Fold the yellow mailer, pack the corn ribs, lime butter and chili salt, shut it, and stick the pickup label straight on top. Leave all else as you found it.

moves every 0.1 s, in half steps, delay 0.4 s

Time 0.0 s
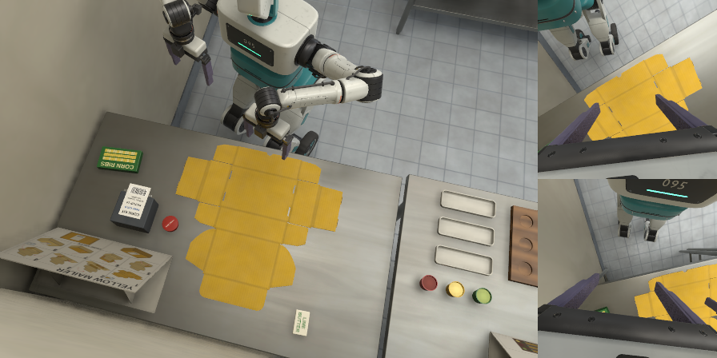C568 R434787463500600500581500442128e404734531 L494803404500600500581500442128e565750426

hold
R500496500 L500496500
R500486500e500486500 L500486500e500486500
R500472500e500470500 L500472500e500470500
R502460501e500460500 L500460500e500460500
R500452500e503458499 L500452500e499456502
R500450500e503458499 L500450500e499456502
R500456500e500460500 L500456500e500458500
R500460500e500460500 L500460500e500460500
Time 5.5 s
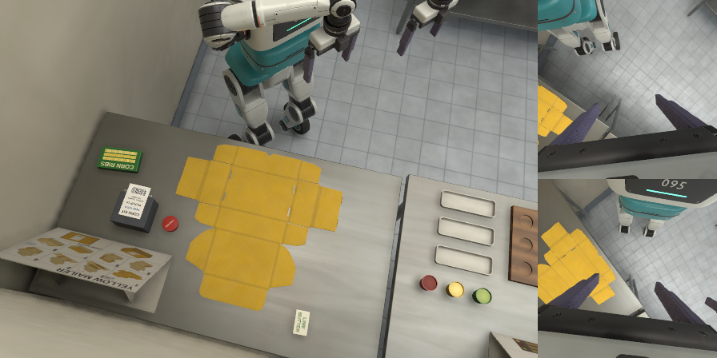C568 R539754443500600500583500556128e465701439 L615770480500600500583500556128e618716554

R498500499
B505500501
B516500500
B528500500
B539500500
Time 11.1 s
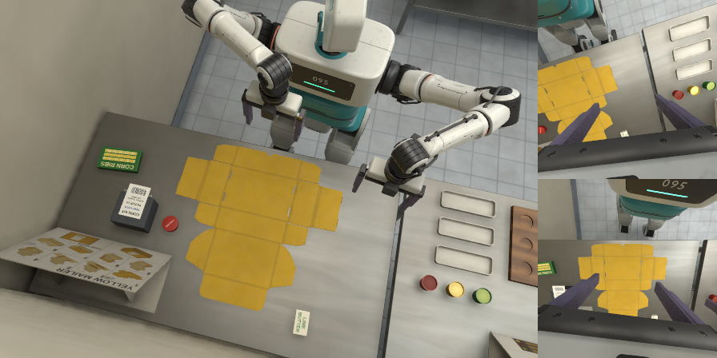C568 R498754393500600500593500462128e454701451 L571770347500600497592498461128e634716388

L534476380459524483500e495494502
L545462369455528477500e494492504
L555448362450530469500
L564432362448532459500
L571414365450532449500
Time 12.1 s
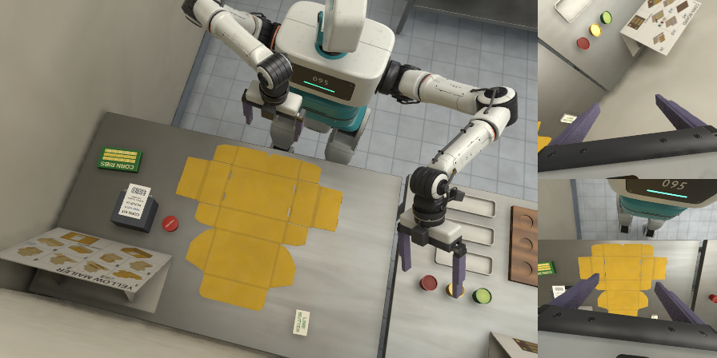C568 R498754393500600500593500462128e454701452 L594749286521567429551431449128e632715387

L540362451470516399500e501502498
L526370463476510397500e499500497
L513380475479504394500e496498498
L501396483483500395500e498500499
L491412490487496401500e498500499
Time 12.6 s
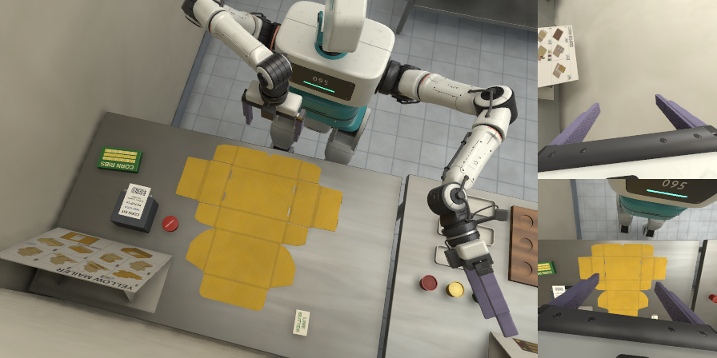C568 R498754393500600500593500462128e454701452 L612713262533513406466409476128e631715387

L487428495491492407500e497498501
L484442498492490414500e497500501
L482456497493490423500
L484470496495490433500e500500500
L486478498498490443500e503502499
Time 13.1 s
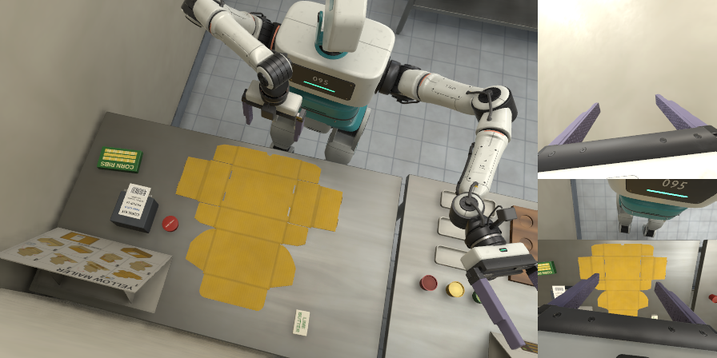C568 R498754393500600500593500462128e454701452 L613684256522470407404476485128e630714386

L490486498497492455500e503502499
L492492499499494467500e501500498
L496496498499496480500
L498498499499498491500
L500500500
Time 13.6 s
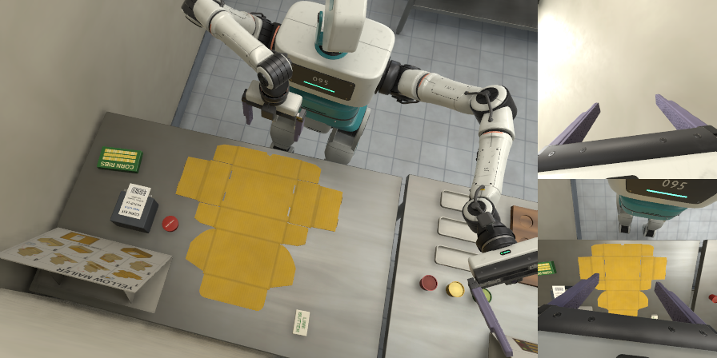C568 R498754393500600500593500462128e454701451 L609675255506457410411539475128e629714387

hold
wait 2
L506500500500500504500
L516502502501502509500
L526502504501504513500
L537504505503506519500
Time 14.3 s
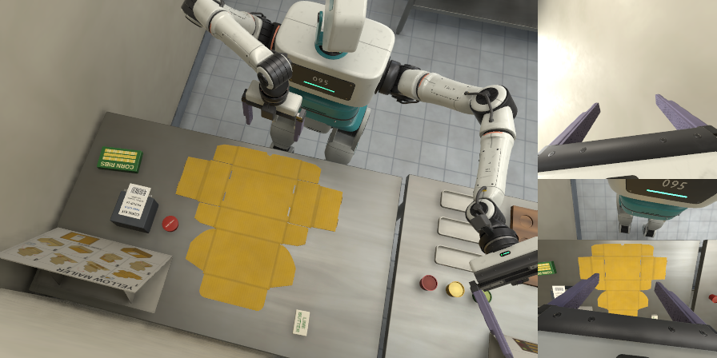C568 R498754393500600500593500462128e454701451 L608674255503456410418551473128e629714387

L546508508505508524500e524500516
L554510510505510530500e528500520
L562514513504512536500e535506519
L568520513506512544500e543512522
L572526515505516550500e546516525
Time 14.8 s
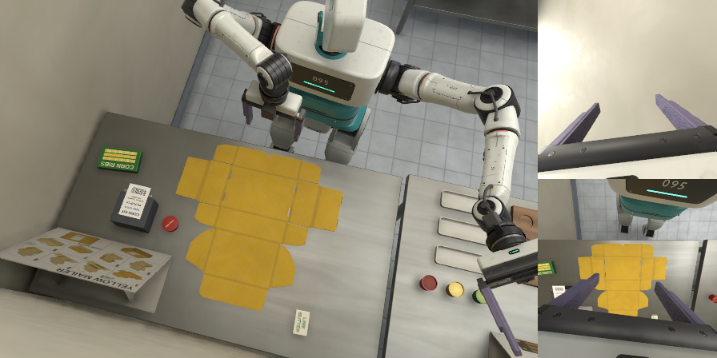C568 R498754393500600500593500462128e454701451 L614674256505458410413542476128e633715388

L572530519506518554500e547520528
L570538520505520561500e551528530
L565542520505524567500e551534528
L557550519504528573500e552540530
L545556521504530580500e551546528
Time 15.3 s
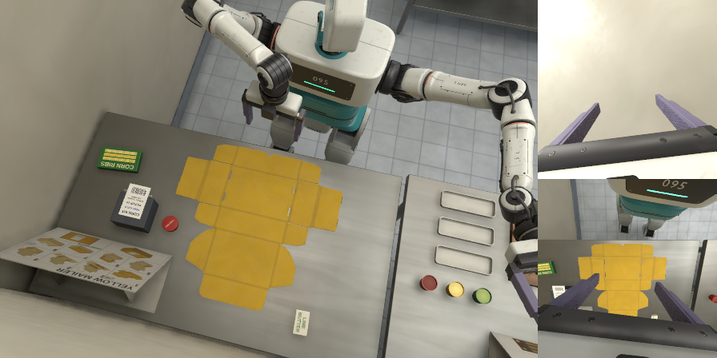C568 R498754392500600500593500462128e454701451 L631679260508464407401507489128e643717394

L532558522504534584500e549554527
L517560522505538588500e545564523
L502558522503540592500e540570519
L487552521504540595500
L475546518505540593500
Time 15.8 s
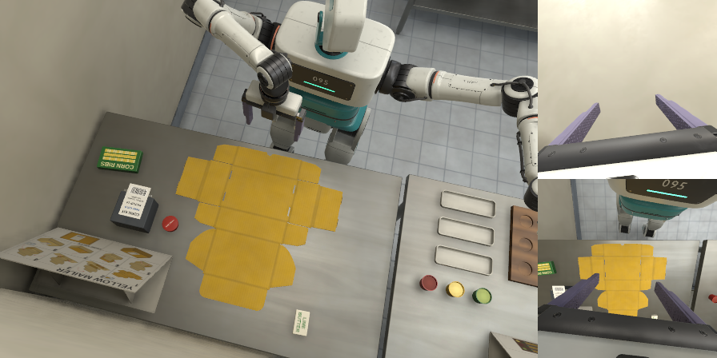C568 R498754393500600500593500462128e454701451 L648692266505473404419443511128e658728402

L470544514505538588500e517572501
L471544507508534581500e510566498
L471542501511528574500e505562489
L469546491516524567500e496554483
L468552484519518560500e493546480
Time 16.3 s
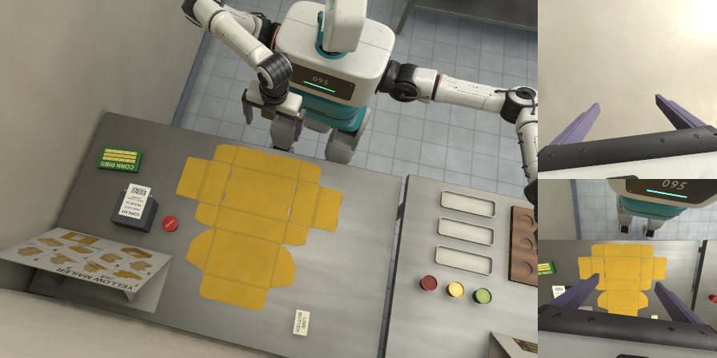C568 R498754393500600500593500462128e454701451 L647707272491475404502403525128e668748407

Re498500499 L461560479522514552500e488538476
L451562477526512547500e487530473
L436562478529514545500e481522466
L419566482533516542500e478520465
L404566486534518538500e476514464
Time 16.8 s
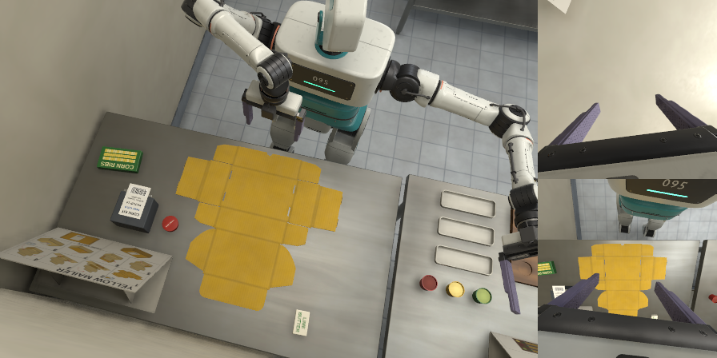C568 R498754393500600500593500462128e454701452 L639720271484476404569428506128e669764403

L390566493538520533500e474506463
L377564503542522528500e472498463
L368564515545522523500e470490462
L365562528544522518500e469482461
L365558544545524512500e468478463
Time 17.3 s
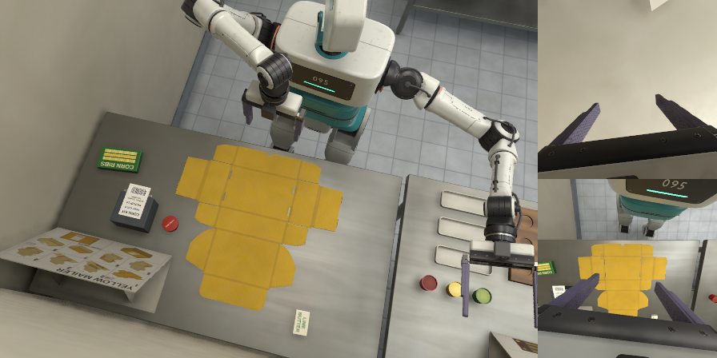C568 R498754393500600500593500462128e454701451 L619738265476496403592466479128e663771394

L371552555544524508500e469474465
Re498502499 L381548568544522503500e467466469
L392544577543520496500e466458473
L407538583541520491500e467452475
L423534587538518487500e471454481
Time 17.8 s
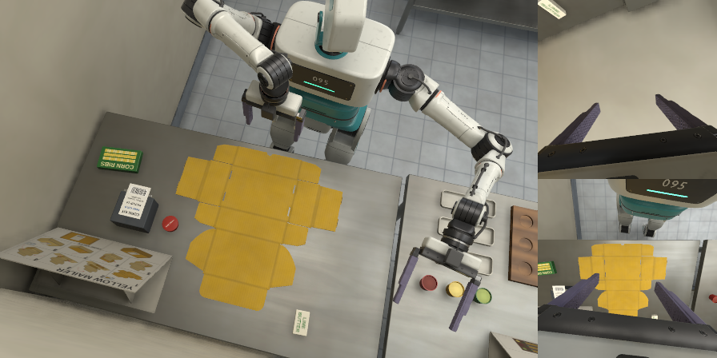C568 R498754392500600500593500462128e454701451 L582756271454528415588501453128e654768383

L442532588537514485500e473450487
L457530588534512481500e473444491
L473524586533510479500e476444496
L490520582531506476500e475444498
L503518577528504475500e479444504
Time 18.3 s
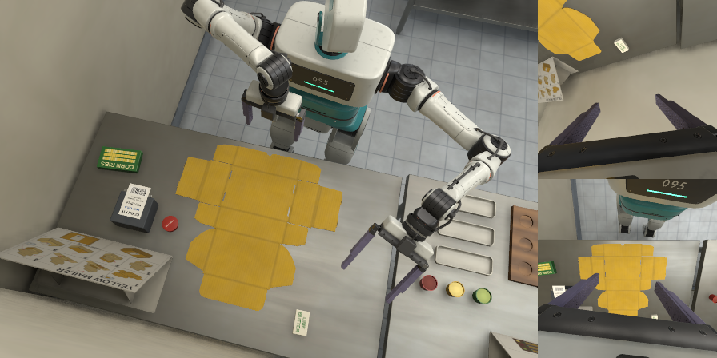C568 R498754393500600500593500462128e454701451 L554767292443559442579519442128e646756376

L513514573525500476500e481444509
L521508569523498475500e482446512
L528504563523498475500e483448515
L534500559521496476500e486452518
L536496554517494479500e490456520
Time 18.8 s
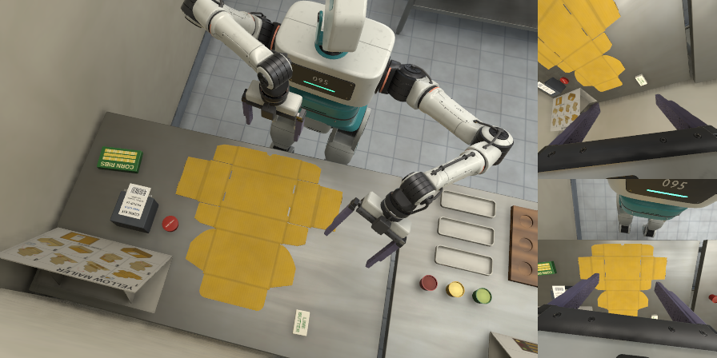C568 R498754393500600500593500462128e454701451 L548774316455583467579520442128e639741375

L538494548515492478500e490458520
L538492544515492480500e490462520
L535490541514492482500e492466520
L535490536513492484500e493470521
L532488533510492487500e494472519
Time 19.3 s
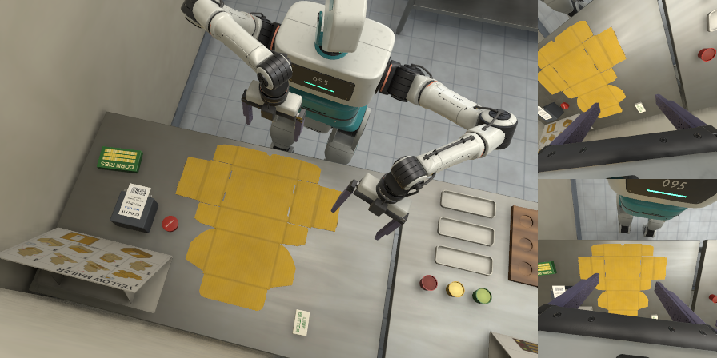C568 R498754393500600500593500462128e454701451 L556775333475596484585513449128e636727380

L527488529509492489500e497476518
L524490525508494490500e496480516
L520492519506494492500e496484514
L515494515505494493500e495488511
L512494512504496495500e497492507
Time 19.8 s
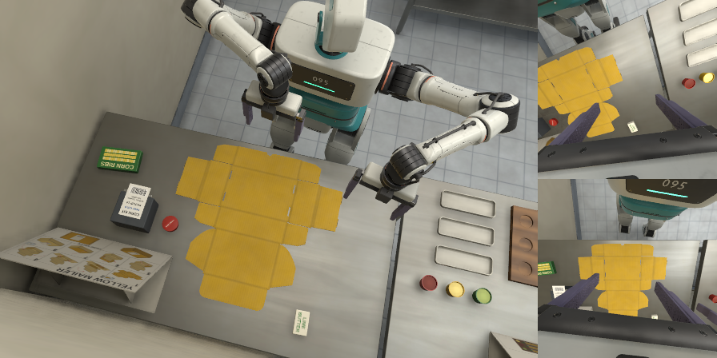C568 R498754393500600500593500462128e454701451 L566772344492600494590505457128e635718386

L506496507
L503498503501500498500
hold
hold
R500500500501502498500
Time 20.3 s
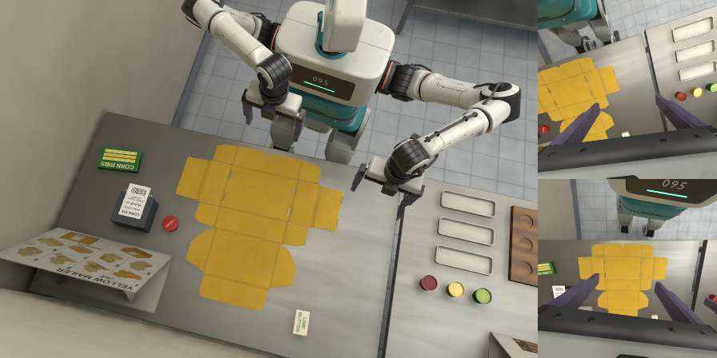C568 R498754393500600500593500462128e454702451 L571770349499600500593501463128e634714389

R497502497499508491500
R492506494499516482488
R483508489499530467500 L498500499
R477510482499544454476e428536533
R469512476503558441500e414550545
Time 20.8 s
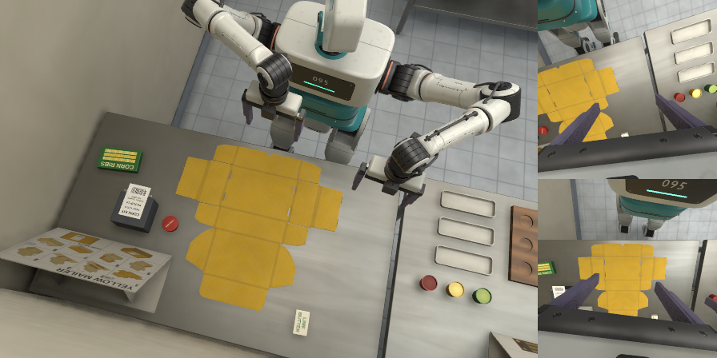C568 R498754393501600500592499462128e454702451 L571770350500600500593500463128e634714390

R461510473508568430485e404568555
R458510472514572426500e408578559
R457510469520574426488e423582561
R457510467525572428500e438582561
R453512467528568427488e451578562
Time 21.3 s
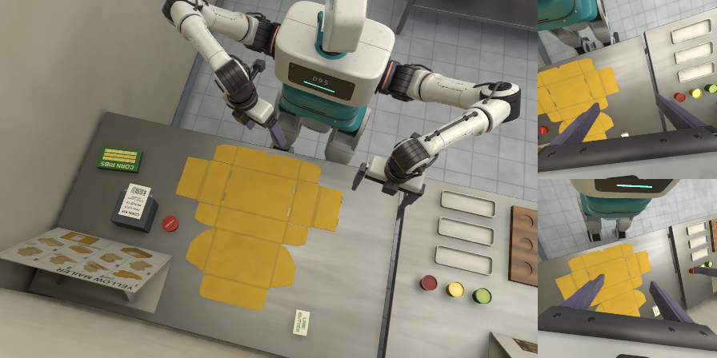C568 R493756388535593494568470433104e437710458 L571770350500600500593500463128e634714389

R452514469532566427500
R450516469537562427492e468580556
R452518469539558427500e477576551
R451522471541556428500e485568548
R451526473543552427500e491560544
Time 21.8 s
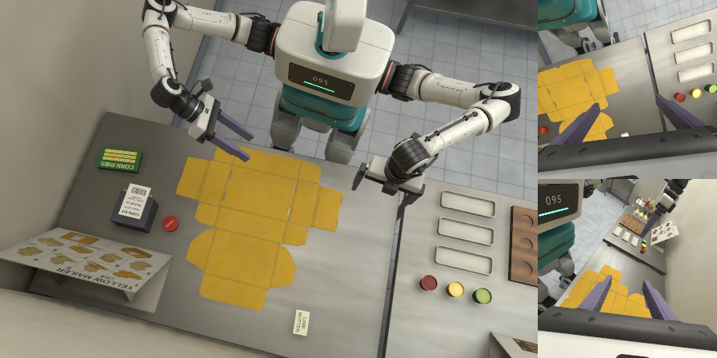C568 R481759380577554467482469407068e417732475 L571770350500600500593500463128e634714389

R450530475546550426500
R453534476548548427500
R455538477547544429500
R457544478547542429500
R458550481547542429500 L496504500500502500497
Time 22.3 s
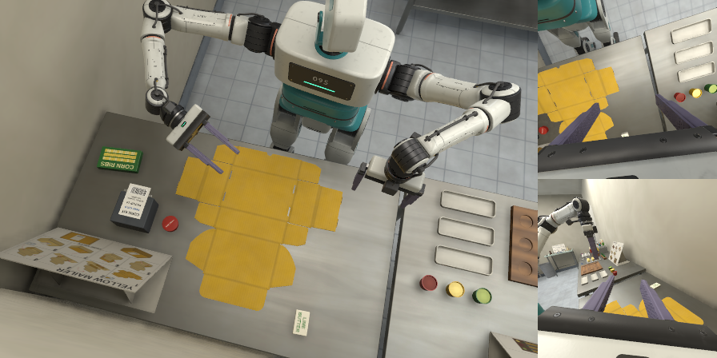C568 R467765371575517436435537434060e411752489 L571769350500600500593500463128e634714389

R461554484546542430500 L474524511500516500500e493514480
R465558485548540431500 L450546522500530500492e482518471
R467562486549538434500 L429564529500540500500
R470564488549538438500 L419574534500548500495
R473570491550540443500 L414578536500554500500
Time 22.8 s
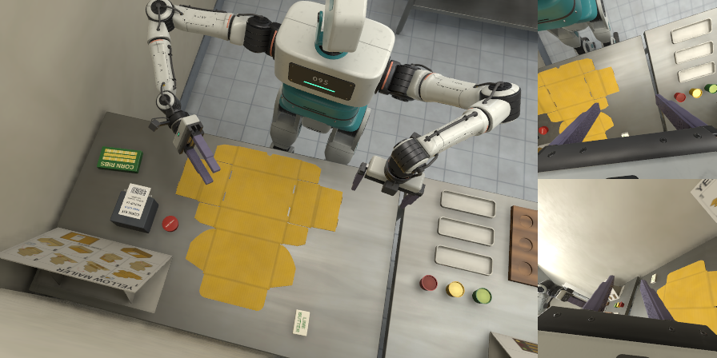C568 R454776365549508413467594490060e411759497 L571770350500600500593500462128e634714389

R474574494551542445500 L414578536499554502496e436510467
R476578496553542450500e498468458 L414576536501554503500e431512469
R479578498553542457500e498484452 L413576538501556503495e422518468
R484584502555544462500e498494441 L414578536499556502500e417524470
R485584505557548467500e499500430 L414578536499556502496e412532472
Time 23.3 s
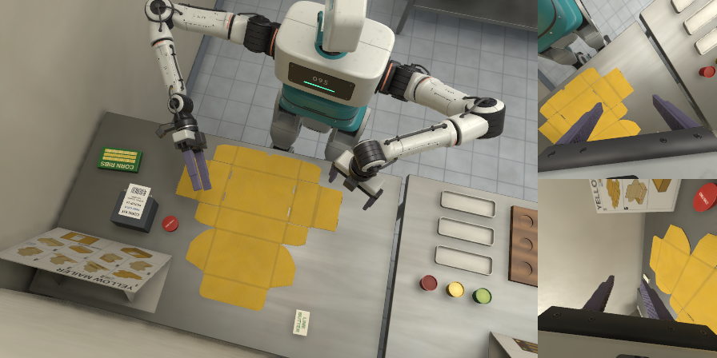C568 R446794362525529407533587536060e411755495 L551788358501600500570499429115e622718380

R486584507556552474500e503502415 L414578536501554503500e410538478
R487586510557554478500e513492401 L414578536501552503495e407542483
R487584510557558482500 L415578534499552502500e407548490
R488580512553562487500 L421580530499548502500e411552496
R491570511545558491500 L441584521499532502500e432552498
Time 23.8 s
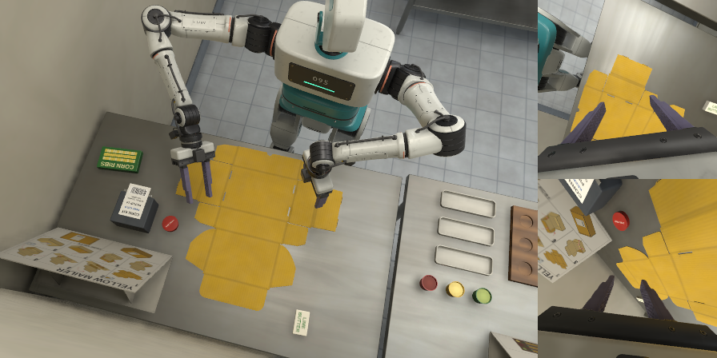C568 R440817362507567426580541544060e411751480 L527809368501600500523500403102e599723371

R494556510534552490500 L468584510499518502500e456548497
R500538506517546479500 L488574504e476540495
R504522502502542468500 L496560498e487530495
R501510498497526477500 L498534499499500502500
hold
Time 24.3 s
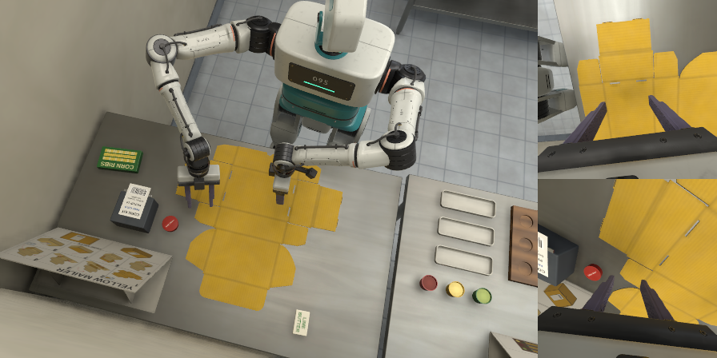C568 R437839364490595470599512505060e418749451 L506832377501600500480501402097e575737369

L503500499
R500498500500500500500
hold
R500504500 L500504500
R502518501 L501526498
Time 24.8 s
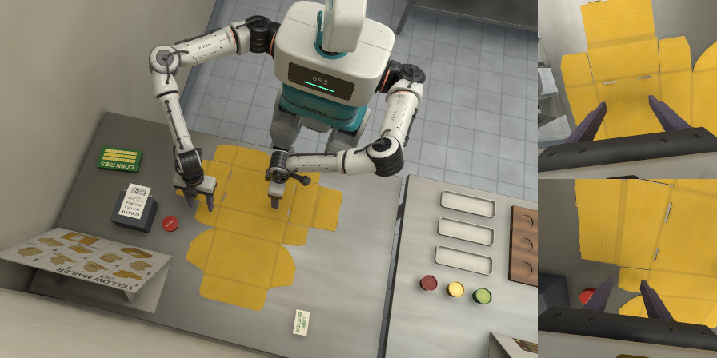C568 R437845365500598478597494476060e418753448 L504845378500600500476500403097e571744368

R503532499 L501550498
R501536498 L499552497
R503534497 L499542497
R513520495 L500526500
R520508493501500498500
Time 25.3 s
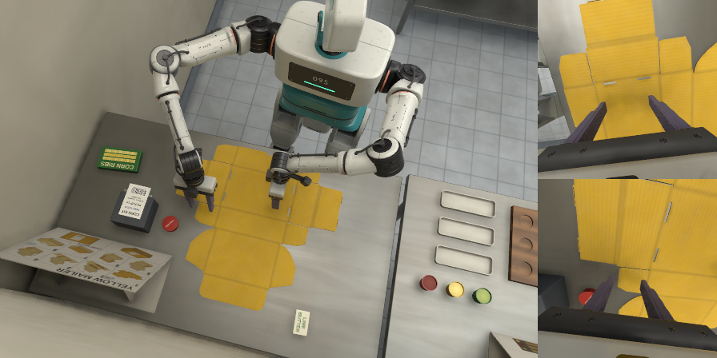C568 R437847365501598478597494476060e418754448 L505847377500600500476500403097e571745367

R518496492499498493500
R509486495496498488500
R509474495496500483500
R511468494495500481500
R516462494494500478500
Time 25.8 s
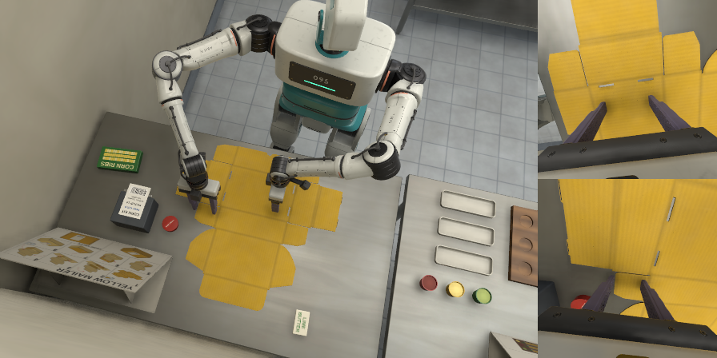C568 R439853365500598479597495475061e420757445 L504853377500600500476500403097e569749367

R523456492493500475500e489494526
R535452489494498478500
R549452486496498483500
R564460481
R574476479
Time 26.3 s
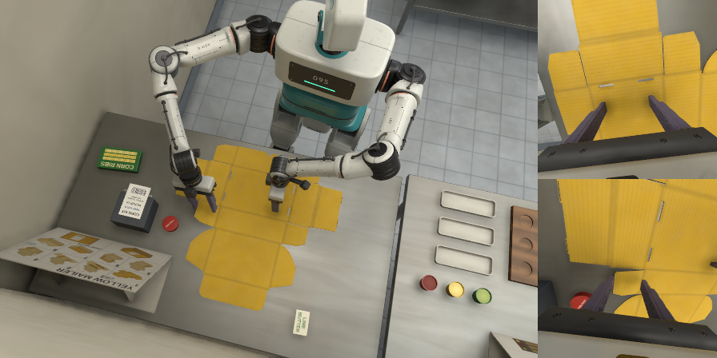C568 R440846364513596475595481476062e417758450 L504853377500600500476500403097e569749367

R581498477
R581520477e521496459
R574544479
R560558481500500496500
R547550485
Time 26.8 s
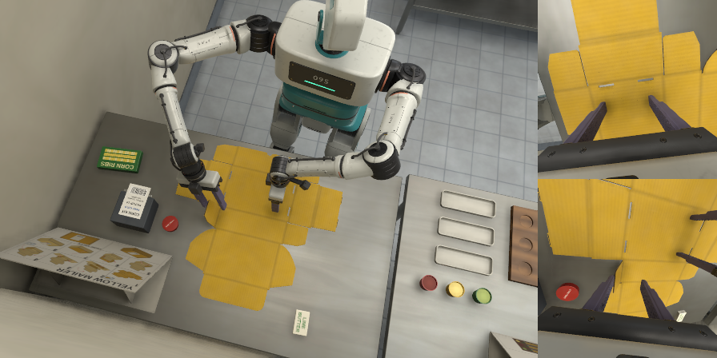C568 R452832361522594473593471477061e418753450 L504853377500600500476500403097e569750367

R534546490
R521544491
R511540494
R503524497
R501506498
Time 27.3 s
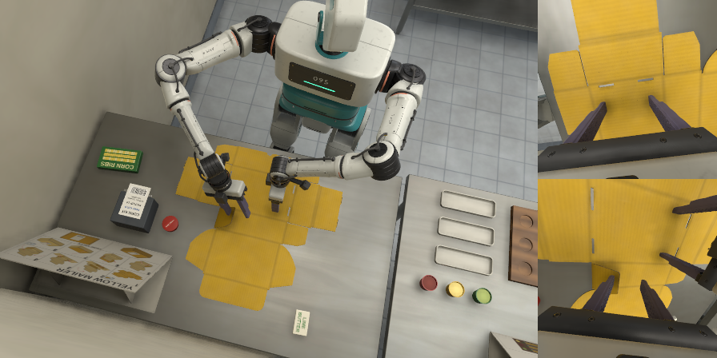C568 R471841357524593473592470477060e423755439 L504853377500600500476500403097e569750367

R501480498e498486504
R499450502e495470511
R491438518506498500500e492464520
R481452540512498503500
R471478564517498505500
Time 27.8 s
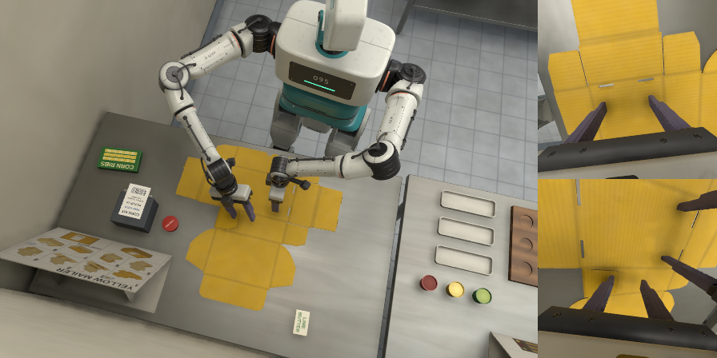C568 R474848356524593472592470477060e425759436 L504853377500600500476500403097e569750367

R463502584524496505500
R458512591527496507500
R458512591526496506500e484490532
R459512593526494506500e487488531
R460512592527494507500
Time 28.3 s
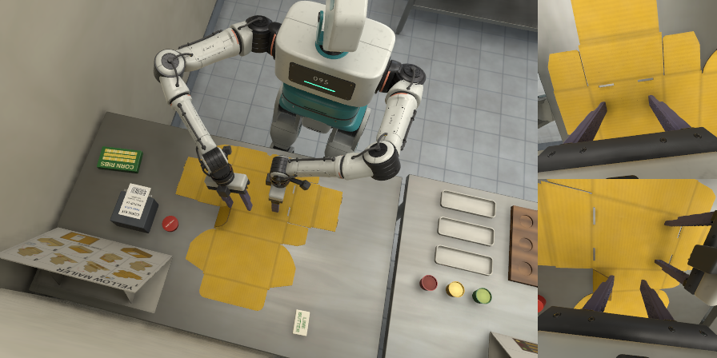C568 R471835365522595479593473476060e422751442 L504853377500600500476500403097e569750367

R460512592527496509500
R460514592525496508500
R464518587519498506500
R472524579514498504500
R480526565
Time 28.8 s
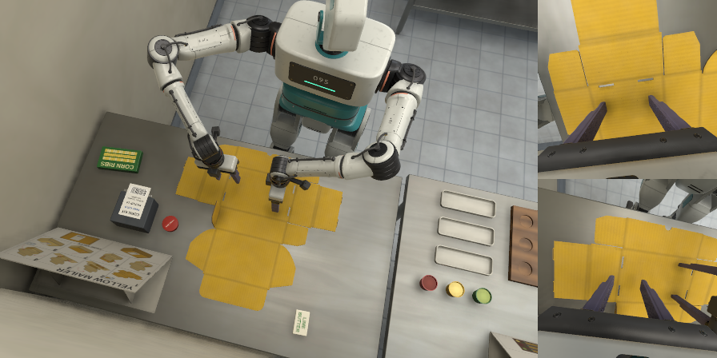C568 R460838391516599504596486475060e417749452 L504853377500600500476500403097e569750367

R486524550e486526544
R494514526
R497506507
hold
hold
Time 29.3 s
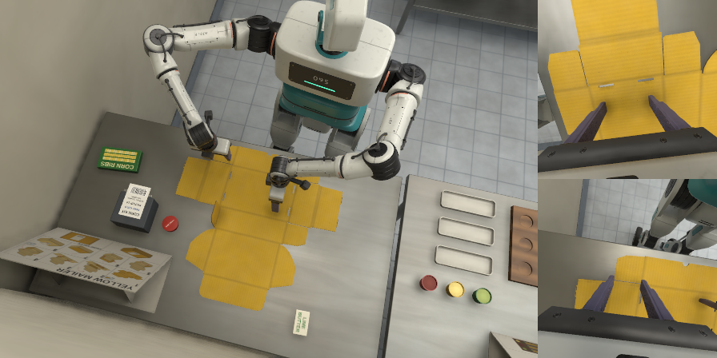C568 R451843414511598518597494476060e413752465 L504853377500600500476500403097e569750367

hold
hold
R498504495
hold
hold
hold
